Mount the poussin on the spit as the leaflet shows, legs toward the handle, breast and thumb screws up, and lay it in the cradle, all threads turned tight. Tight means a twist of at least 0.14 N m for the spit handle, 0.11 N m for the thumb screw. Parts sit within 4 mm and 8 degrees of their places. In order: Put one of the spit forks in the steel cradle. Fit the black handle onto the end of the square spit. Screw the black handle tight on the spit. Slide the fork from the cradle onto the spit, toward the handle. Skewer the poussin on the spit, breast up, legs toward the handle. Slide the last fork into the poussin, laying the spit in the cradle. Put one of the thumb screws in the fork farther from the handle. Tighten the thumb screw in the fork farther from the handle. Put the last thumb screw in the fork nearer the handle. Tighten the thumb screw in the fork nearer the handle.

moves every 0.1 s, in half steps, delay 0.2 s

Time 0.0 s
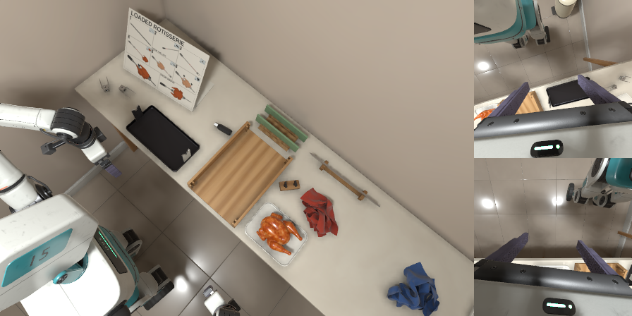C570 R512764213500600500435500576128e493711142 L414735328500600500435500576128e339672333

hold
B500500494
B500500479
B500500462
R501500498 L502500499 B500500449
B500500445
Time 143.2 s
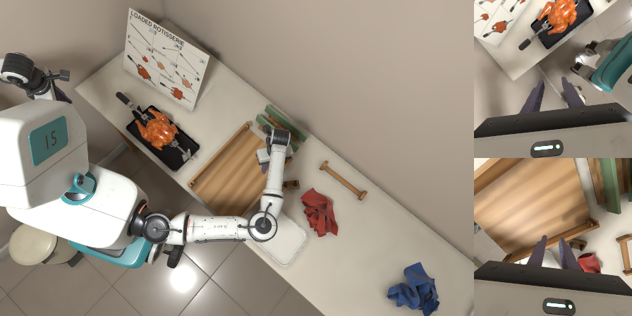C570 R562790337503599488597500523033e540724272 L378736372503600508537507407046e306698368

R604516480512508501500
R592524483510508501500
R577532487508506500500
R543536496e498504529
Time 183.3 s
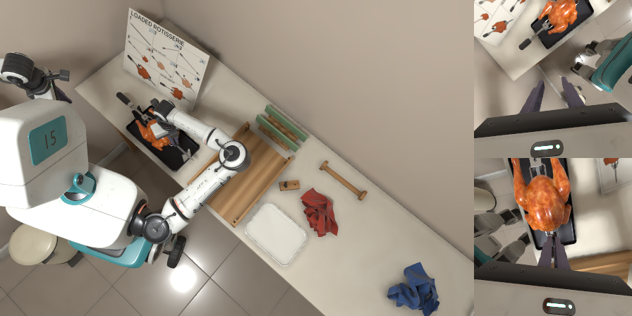C570 R460791367500600500588500548010e518707323 L377736372503600508537507407046e306697368

hold
R500500500502494501500
R500500500502472501500
R500498500500446500500e500502500
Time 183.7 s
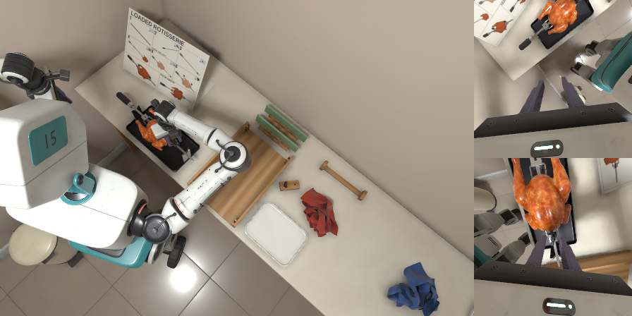C570 R460791367500600500587500549035e518707323 L377736372503600508537507407046e306697368

R499498502500416500500
R499500502500394500500
R502500501500386500500e504512501
R501500498500384500500
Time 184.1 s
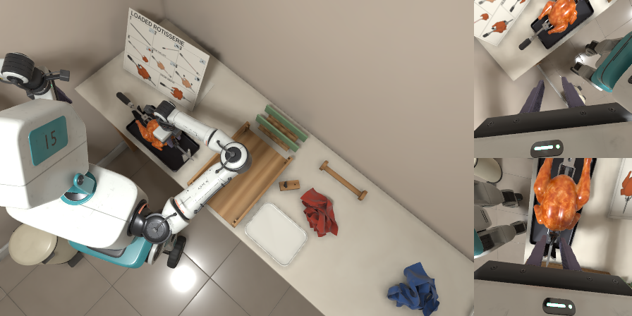C570 R460791367499600501553500585035e519708322 L377736372503600508537507407046e306698368

R501500498500384500500
R500502500500384500500e501512502
R499500502502384501500
R500500500502384501500
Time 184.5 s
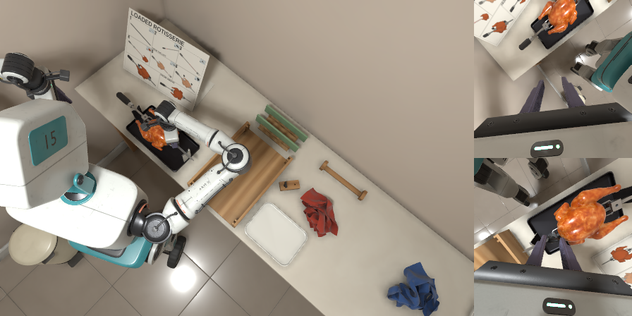C570 R460791367499600500468500595035e520712323 L377736372503600508537507407046e306697368

R501500498501384498500e501510502
R500500500501384498500
R498500501500384500500
R500500500500388500500e502508501
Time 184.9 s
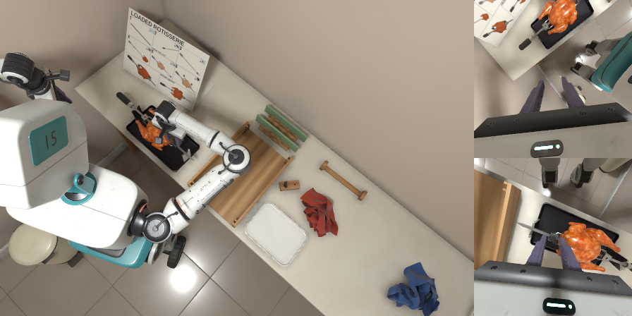C570 R460791367500600500406500535035e521714323 L378736372503600508537507407046e306697368

R502500501500406500500
R500500500500430500465
R500500500500462500500
hold
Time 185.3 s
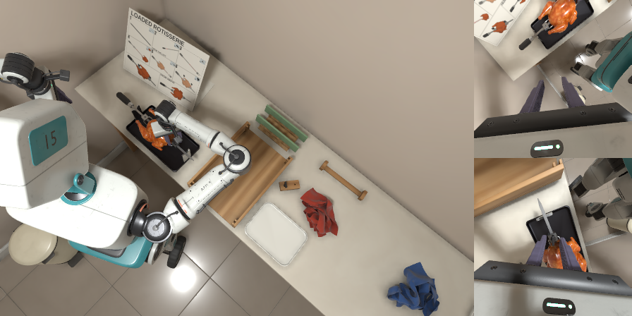C570 R460791367500600500408499461035e521716323 L378736372503600508537507407046e306697368

hold
hold
hold
hold
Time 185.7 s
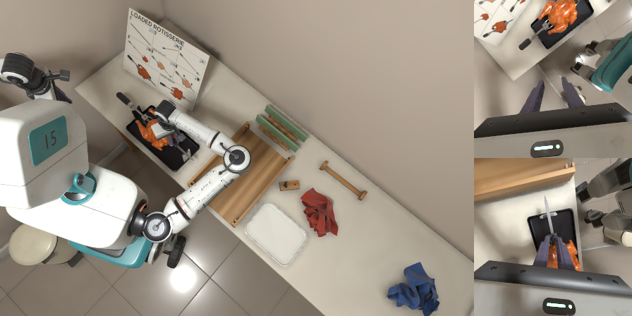C570 R460791367500600500413499451008e521717323 L377736372503600508537507407046e306697368

hold
R500500500500504500500
R500500500500524500500
R500500500500548500500
R500500500500572500500e499488498
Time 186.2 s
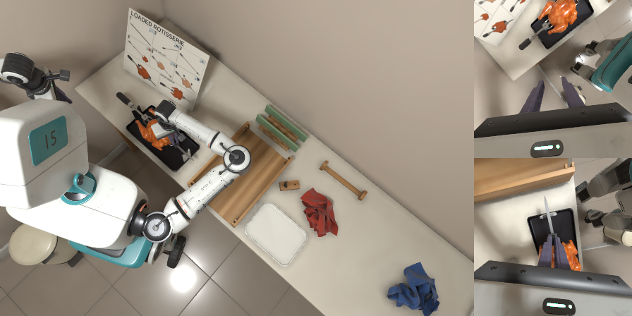C570 R460791367500600500412500452007e521717323 L377736372503600508537507407046e306697368

R500500500500592500500
R500500500500600500500
R500500500500602500500
R500500500500602500500e498488499
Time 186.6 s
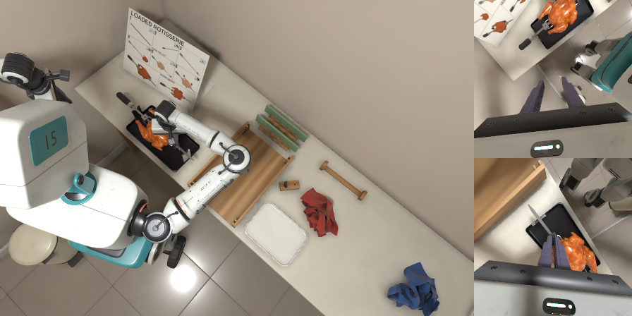C570 R460791367500600500400500503007e521715323 L377736372503600508537507407046e306698368

R500500500500602500500
R500500500499602502500
R500500500499602502500e499488496
R500500500500602500500
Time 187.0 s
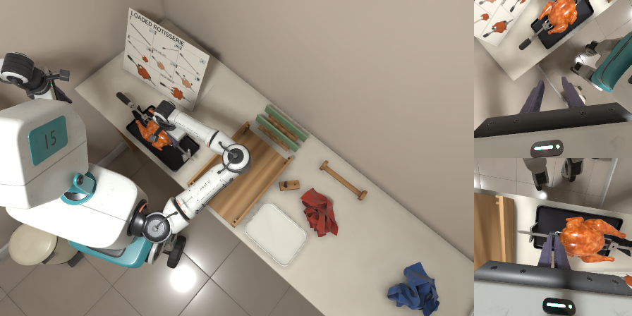C570 R460791367500600500430500572007e520713323 L377736372503600508537507407046e306697368

R500500500500602500500
R500500500499602502500
R500500500499598502500e499486496
R500500500500582500500
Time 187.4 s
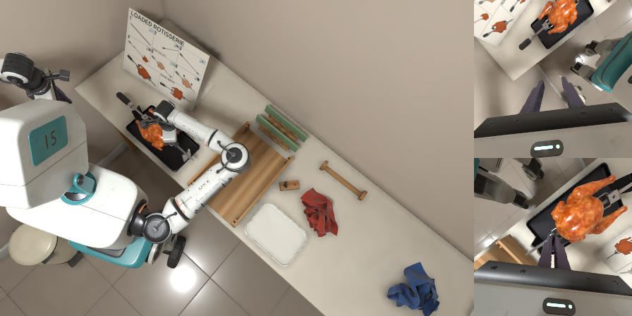C570 R460791367500600500501500600007e519711323 L377736372503600508537507407046e306698368

R500500500502562501500
R500500500501534502500
R500500500501512502500
hold
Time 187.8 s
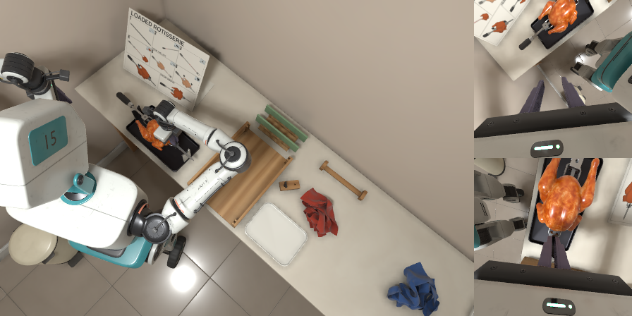C570 R460791367500600500558500581007e519708323 L377736372503600508537507407046e306698368

hold
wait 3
R501502498
hold
hold
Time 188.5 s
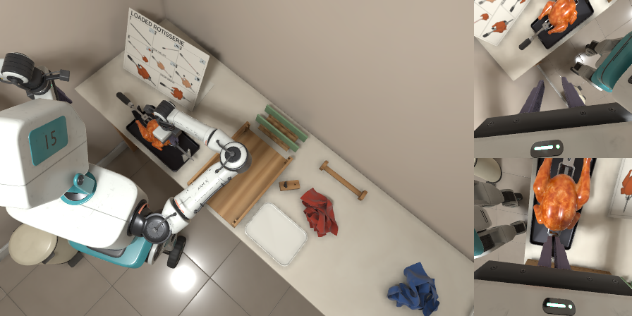C570 R460791367500600500562500578007e519708323 L377736372503600508537507407046e306698368

R502502499499518502500
R502502499499536502500
R501502498500544500500
R501502498500542500500
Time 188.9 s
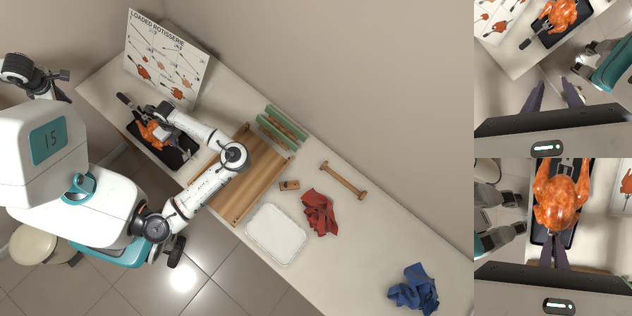C570 R460791367500600500566500575007e519708322 L377736372503600508537507407046e306698368

R502502501499528502500
hold
R502502499502506501500
hold
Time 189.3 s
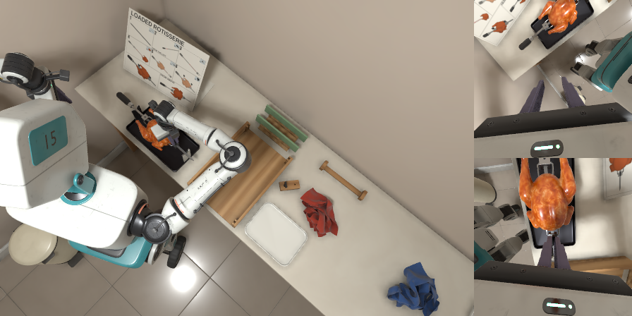C570 R460791367500600500583500556007e519708323 L377736372503600508537507407046e306698368

hold
R502502501499504502523
hold
hold
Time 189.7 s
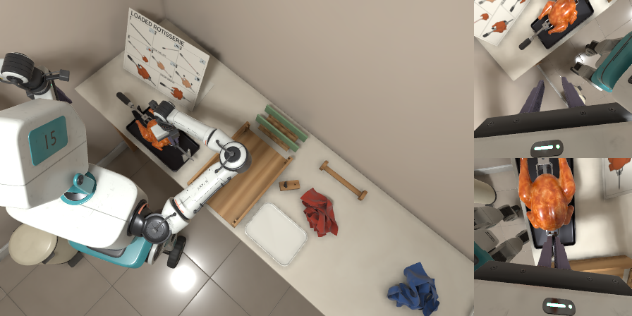C570 R460791367500600500583500556007e519708322 L377736372503600508537507407046e306698368

hold
R500500500502504501500
hold
hold
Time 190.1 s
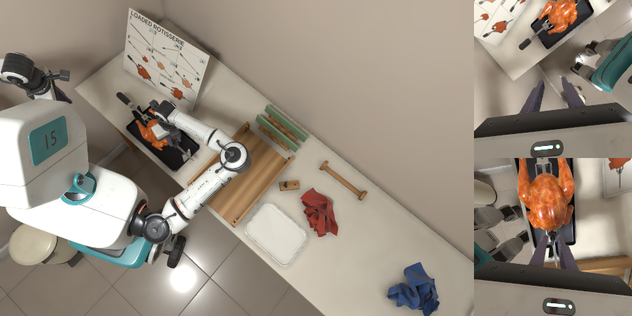C570 R460792367499600500584501555030e519708322 L378736372503600508537507407046e306698368

hold
R500500500500500500470
hold
hold
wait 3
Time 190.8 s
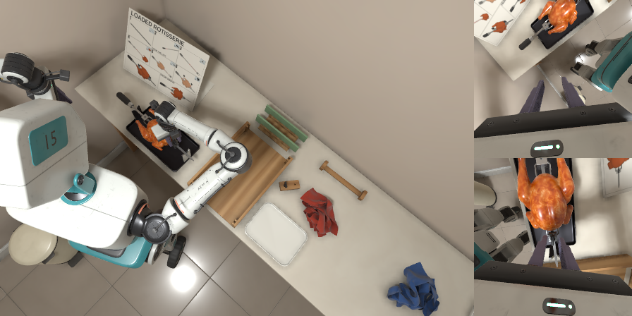C570 R460791367500600500584500554030e519708322 L377736372503600508537507407046e306698368

R500500500500498500500
R500500500500476500500e498494499
R500500500500448500500
R500500500500416500500
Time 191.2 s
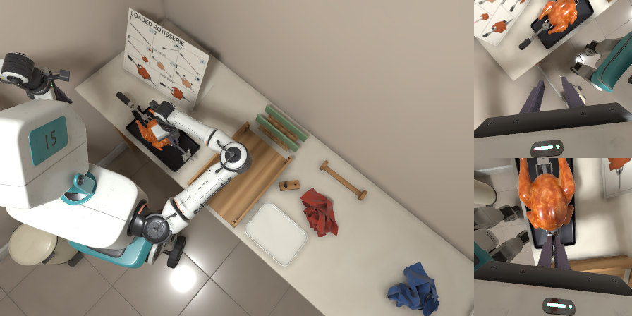C570 R460791367500600500583500556007e519708322 L377736372503600508537507407046e306698368

R500500500500392500500
R500500500500384500500
R500500500500384500500e504512501
R500500500500384500500
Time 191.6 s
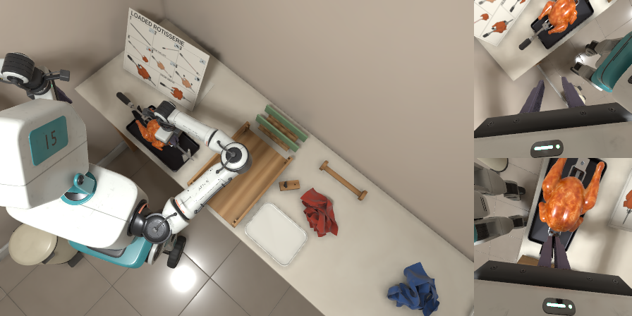C570 R460791367500600500539500592007e519710322 L378736372503600508537507407046e306698368

R500500500500384500500
R501500498500384500500e504510499
R501500498500384500500
R501500498500384500500
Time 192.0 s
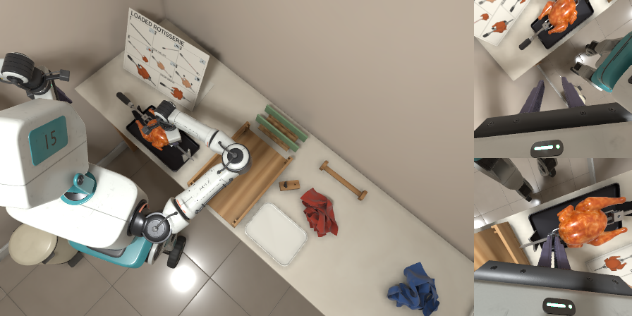C570 R460791367500600500453500588007e520713323 L377736372503600508537507407046e306697368

R501500498500384500500e502508501
R501500498500384500500
R501500498501386498500
R501500498501406498500
